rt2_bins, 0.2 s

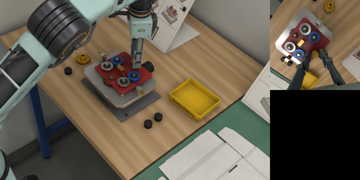R 576 99 115, 1 1 -100, 44 90 2, 36. Base. Camera 56 -583 939, 40 52 -75, 83 -56 6

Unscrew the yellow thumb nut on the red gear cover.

0 128 128 128 128 129 42 188 128 128 128
